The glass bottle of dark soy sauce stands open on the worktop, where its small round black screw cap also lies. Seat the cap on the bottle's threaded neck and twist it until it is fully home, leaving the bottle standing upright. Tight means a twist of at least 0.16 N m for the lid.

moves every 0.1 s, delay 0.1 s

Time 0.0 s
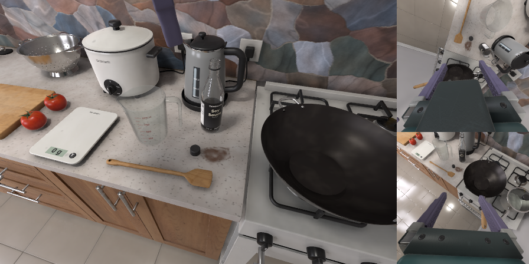C546 R558514249474574562594506532080e558497167 L489521316519598510476495597080e424476315

hold
R500503500 L500503500
R500510500e500509500 L500510500e500509500
R500519500e500518500 L500518500e500518500
R500524500e500524500 L500524500e500524500
R500524500e500524500 L500525500e500524500
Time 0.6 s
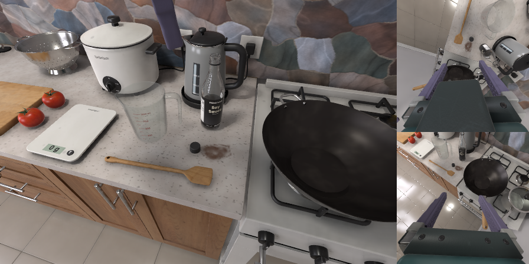C545 R559512246475575562595506531080e557494164 L491519314519598510477495597080e426473313

R500521500e501523500 L500522500e500523500
R500514500e501516501 L500513500e501517501
hold
L500501500
hold
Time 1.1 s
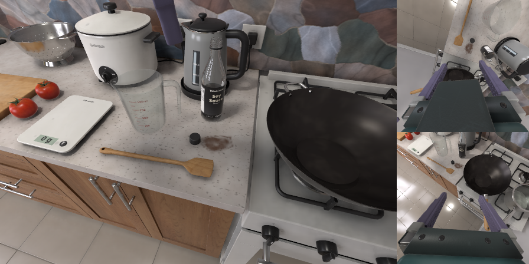C546 R560513246475574562595506531080e558497164 L492520314519598510477495597080e427476314

hold
hold
L501503502500496498500
L502507504499490496500
L504512507498482493500
L506517511497474490495
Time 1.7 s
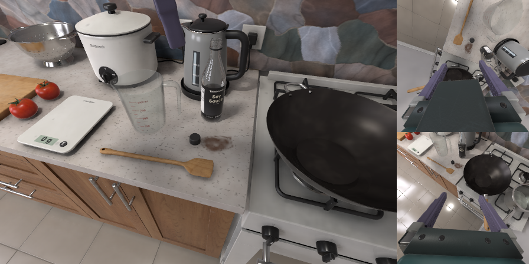C546 R560514246475575562595506531080e558497164 L492522315522597511469497595080e425479312

L507523514495466487500
L508527517493460483492
L509528518491458481500e486525477
L509529519489457480500e488526475
L509529519488458479500e492529473
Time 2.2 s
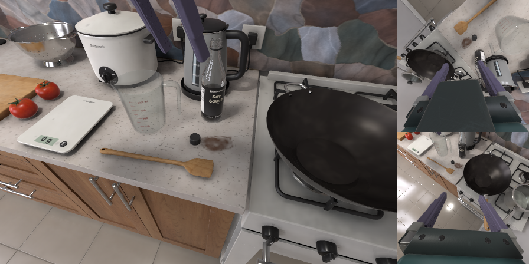C546 R560514246475575562595506531080e558497164 L496533322536592517425517563072e420488305

L509528518487459478495e496534470
L509529518484460478500
L508530517482461479497
L507533516479461483500
L505537513476461488497
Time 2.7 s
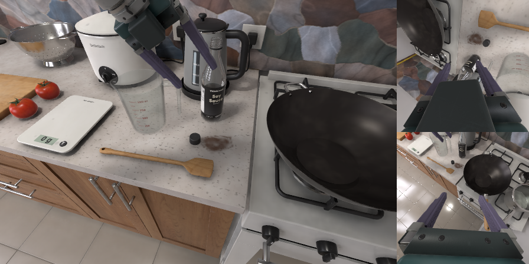C546 R560513246475575562595506531080e558497164 L500549332553581526419557485064e421507288

L502539511474461496500
L499542508472461503497
L497543505473461509500
L495543503474462513497
L495542502477461515500e545507516
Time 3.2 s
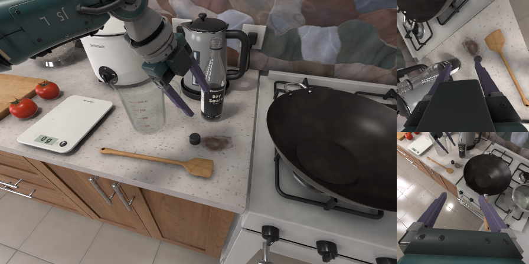C546 R560514246475575562595506531080e558497164 L501570336536591518454535418055e440519289

L496540502480462517500e541497523
L495535501485466516500e535492524
L494528503489471514497e533492518
L496519502493479510500
L498513500496487507500
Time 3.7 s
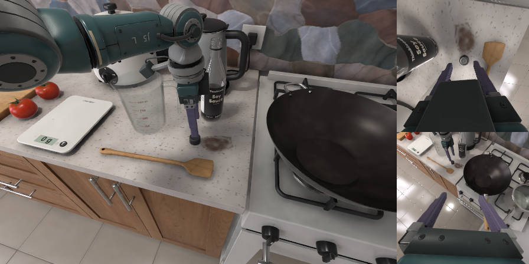C546 R560514246475575562595506531080e558497164 L498588337505600502505502400052e458516298

L499506500499494504500
L499502500
hold
L499501500500500500500
hold
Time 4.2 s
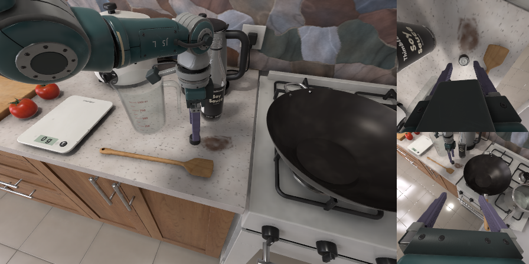C546 R560514246475575562595506531080e558497164 L498590337500600500513500401052e461516298

hold
hold
L501505499
L501510497
L502515497e504498502
L501517499e505496505
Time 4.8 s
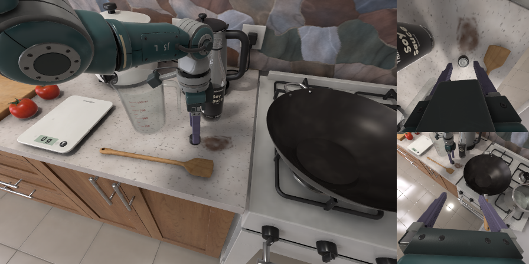C546 R560514246475575562595506531080e558497164 L498593337500600500513500401052e462516298

L500515501e507496504
L500512500500500500460
L501507500500500499460
L500503500500500500460
L500501500500500500460
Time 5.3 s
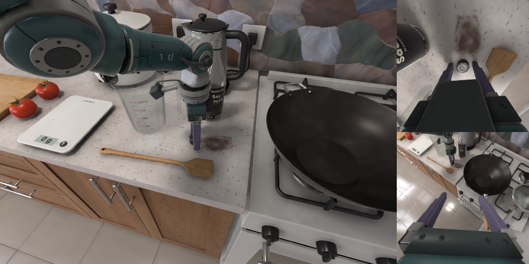C546 R560514246475575562595506531080e558497164 L499599337500600500513500401038e465515299

L500500500500500500462
hold
L500499500
L500493500
L500484500
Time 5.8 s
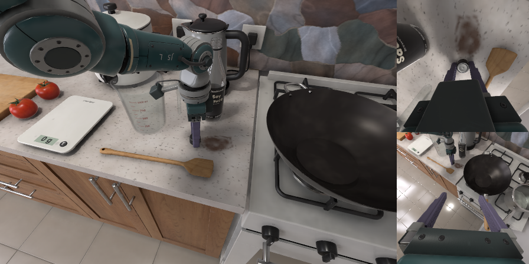C546 R560514246475575562595506531080e558497164 L499599337500600500513500401031e465515299

L500471501501499499500
L501460503502499497500
L502450504504498494500
L502446506506497492500
L503443507507496491500
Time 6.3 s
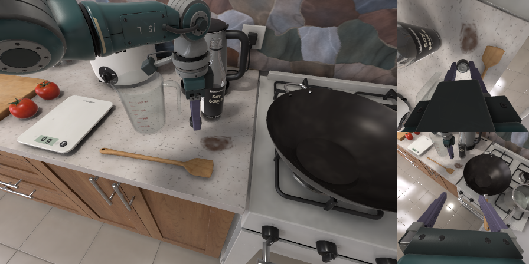C546 R560514246475574562595506531080e558497164 L499580338506600505516504401031e455515300

L504444508507496491500
L504442509507496490500e484494502
L503443509507497490500
L504442510507496490500
L505445512506495491500
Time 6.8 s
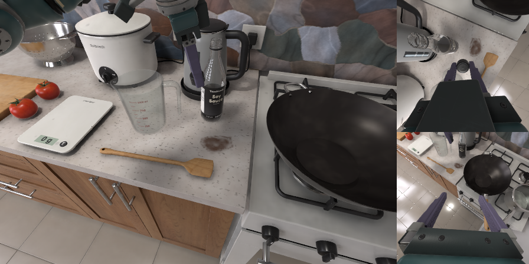C546 R560514246475574562595506531080e558497164 L501549342523595520524515404031e443511302

L509453518500492495500
L512464525494489501500
L515479529489487506500
L514491529488487509500
L512497525489488509500
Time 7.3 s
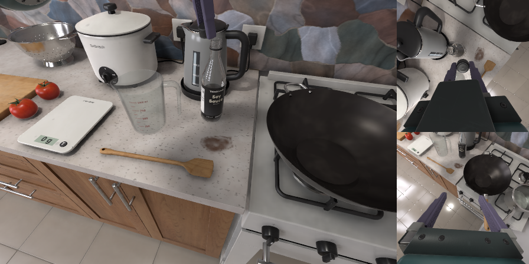C546 R560514246475574562595506531080e558497164 L506534353518597516539507408031e453502312

L510499522491489508500
L510500519492490508500
L510501517493492507500
L507500513495495506500
L502500508498497504500
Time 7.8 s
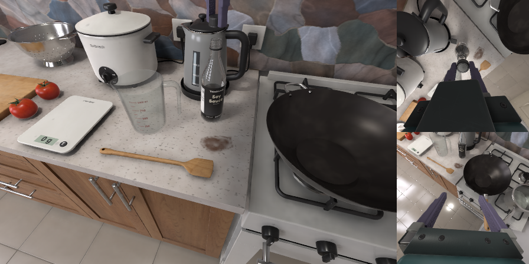C546 R560514246475574562595506531080e558497164 L511533363503600501554499416031e475486318

hold
hold
L501500500
hold
hold
L501506499
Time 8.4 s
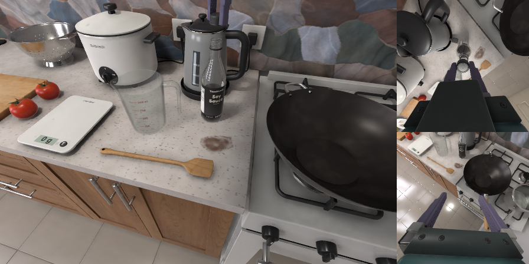C546 R560514246475575562595506531080e558497164 L511533364500600500556500417031e481480318

L501511498
L501514498
L501514499
L501514499
L500512499
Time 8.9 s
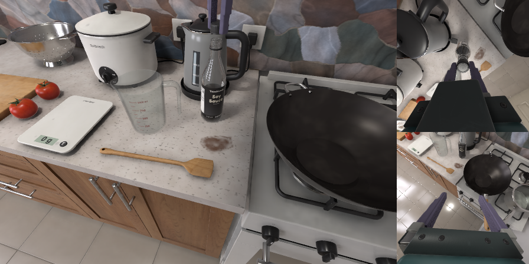C546 R560514246475575562595506531080e558497164 L511538363500600500556500417031e481482317

L500510500
L500510500
L500511499
L499512498499500501500
L500505500
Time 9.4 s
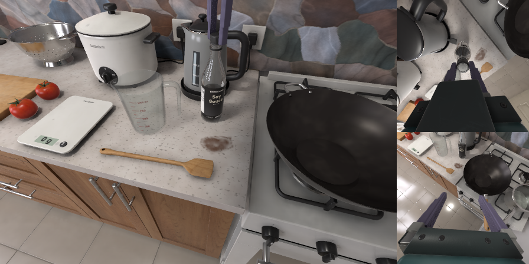C546 R560514246475575562595506531080e558497164 L511543363500600500556500417031e481484316

L500503499500500500500
R500500499 L500503499
hold
hold
hold
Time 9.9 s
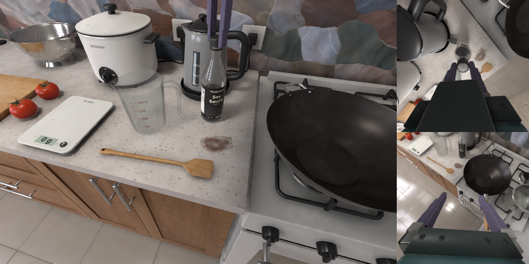C546 R560514246475574562595506531080e558497164 L511544363500600500556500417031e481483316

L500504499500523500500
L500505499500546500500
L500505499500559500500
L500505499500560500500
L500505499500561500500
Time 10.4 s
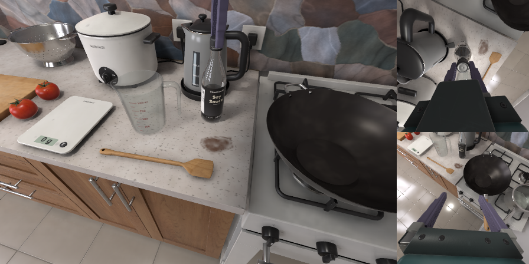C546 R560514246475574562595506531080e558497164 L511544363500600500510500400031e481483317

L500505499500561500500
L500505499500561500500
L500505499500560500500
L500505499500560500500
L500506499500561500500
